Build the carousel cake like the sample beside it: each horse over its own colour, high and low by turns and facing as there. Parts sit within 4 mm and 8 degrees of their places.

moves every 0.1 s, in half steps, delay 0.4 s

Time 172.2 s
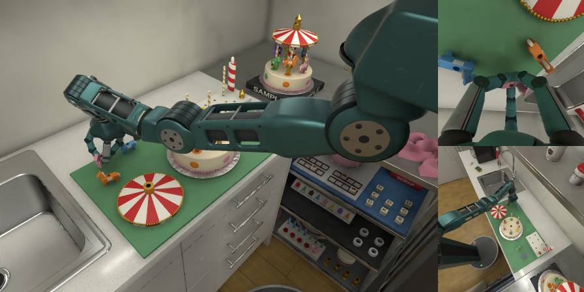C542 R420649403474596492434476429010t500493652i507504652m479512653e484594369

R500462500e501462498
R500466500e501462498
R500478500e501466498
Re501480498
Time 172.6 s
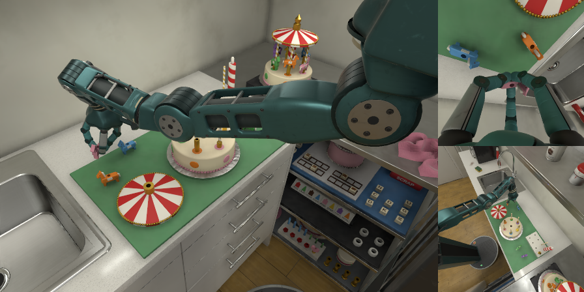C542 R420640403473596492434476429010t500493652i507504652m479512653e484586369

hold
hold
hold
hold
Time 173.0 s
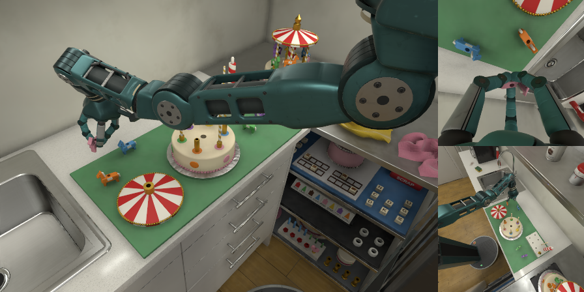C542 R420634403473596492434476429010t500493652i507504652m479512653e484579369

B496500500
B485500500
B470500500
B455500500
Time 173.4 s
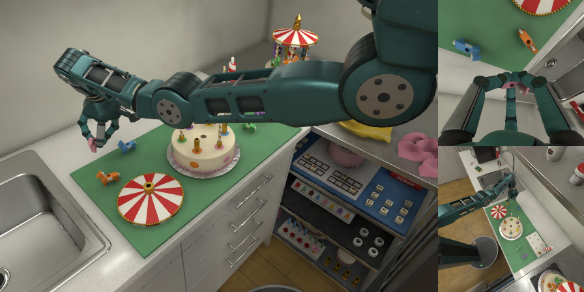C542 R420635403474596492434476429010t500493652i507504652m479512653e484578369

B444500500
R509492492 B438500500
R505496497502500501500 B437500500
B441500500
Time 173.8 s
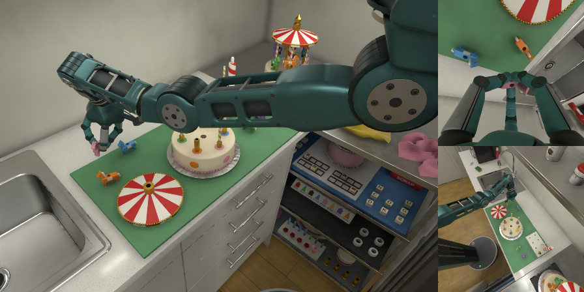C542 R424636399474596491434476429010t500493652i507504652m479512653e488578365

B449500500
B460500499
B474500499
hold
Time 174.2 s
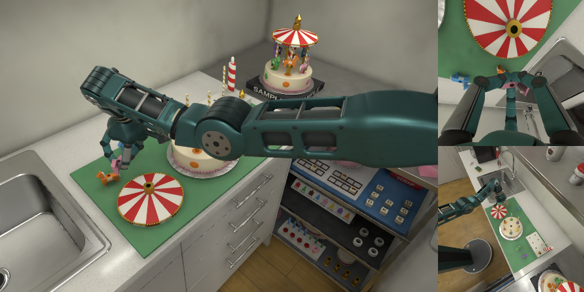C542 R444634380473596492434476429010t500493652i507504652m479512653e505578348

hold
hold
hold
hold
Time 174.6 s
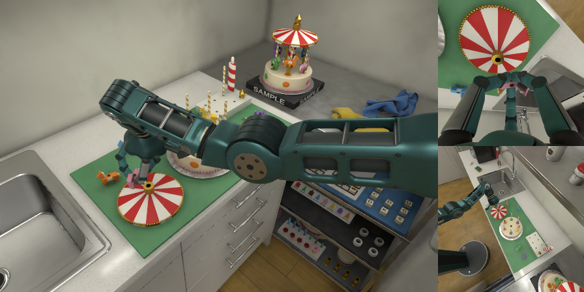C542 R455634370473596493434476429010t500493652i507504652m479512653e518579336

hold
hold
hold
hold
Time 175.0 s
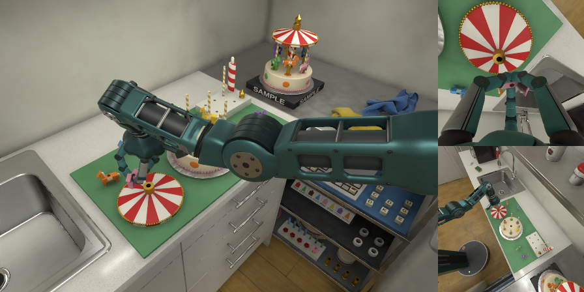C542 R453635371474596492434476429010t500493652i507504652m479512653e518579336

R501496511500504500500
R510488520499510502500
R518482529500522510500
R521482535501536518500
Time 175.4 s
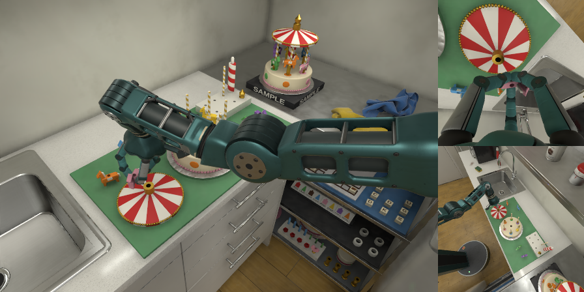C542 R454634370473596492434476429010t500493652i507504652m479512653e518579336

R521484535504548531500
R520484533505554542500
R522488527505554555500
R522486527505554565500
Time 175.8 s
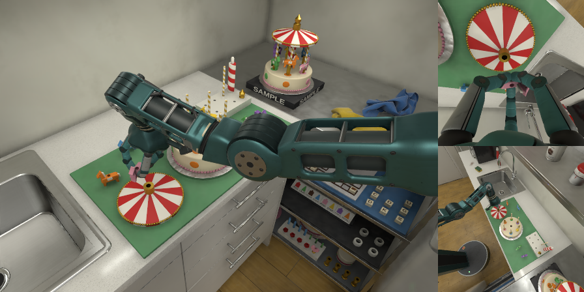C542 R456632375468595495428473436010t500493652i507504652m479512653e519580338

R523486529500552568500
R524484531491552569500
R526480535479554562500
R526478538464556556500
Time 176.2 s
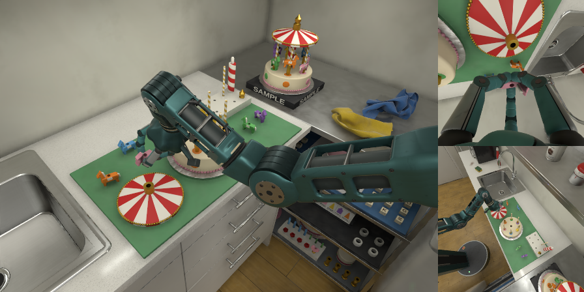C542 R459629381446583512421454460010t500493652i507504652m479512653e530597338

R527476539451556546500
R529476538443554537500
R531476538438552533500
R531474538437554532500
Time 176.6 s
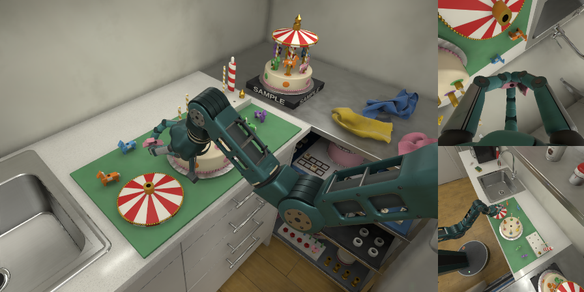C542 R464624389422550536445417497010t500493652i507504652m479512653e545613335

R534474534436556529500
R536474531439556529500
R538476530441558527500
R537476527439558523500
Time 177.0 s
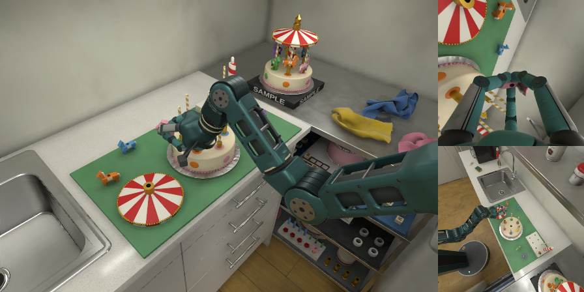C542 R470620397425547547477415548010t500493652i507504652m479512653e550613340

R535476523436558513500
R534478519434558499500
R530480516434556486500
R527482514436552475500
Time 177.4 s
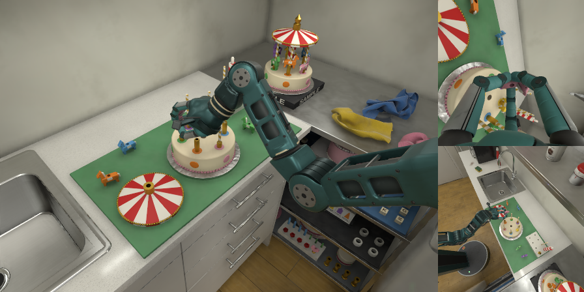C542 R476615403434553553513438578010t500493652i507504652m479512653e553611346

R523484513438550466500
R523484513440550460500
R524486511444554458500
R526486513451558456500
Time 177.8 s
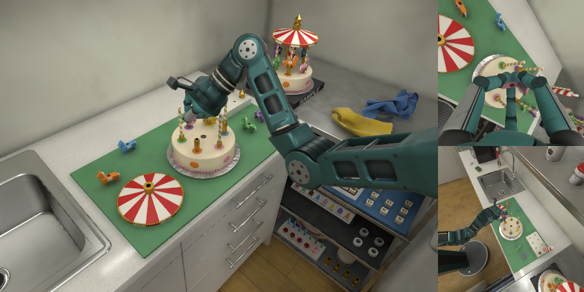C542 R485611407458579544551480584010t500493652i507504652m479512653e551604354

R530486514459560458500
R537486514470558461500
R543492513482550471500
R546496513494536482500
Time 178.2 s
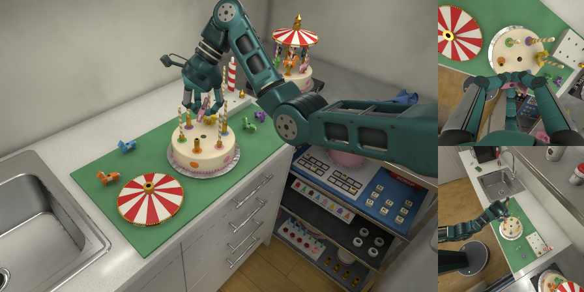C542 R491609409495599515576494565010t500493652i507504652m479512653e544584365

R535506510499520492500
R518510506
R504514501
R500512500
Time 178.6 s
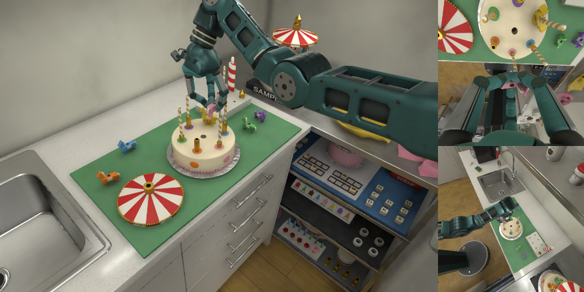C542 R498606411520598494591484537010t500493652i507504652m479512653e541566371

R500510500
hold
R500502500
R500500500
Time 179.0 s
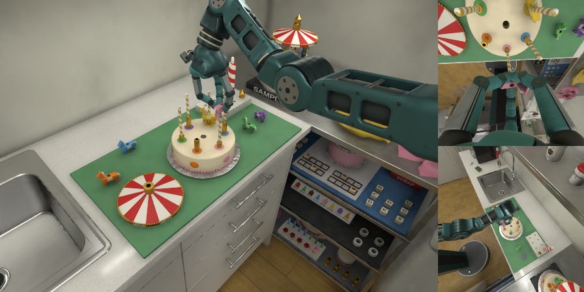C542 R503608413523597492594481529010t500493652i507504652m479512653e543569371

hold
hold
R498500499503500500500
R500500500507502501500
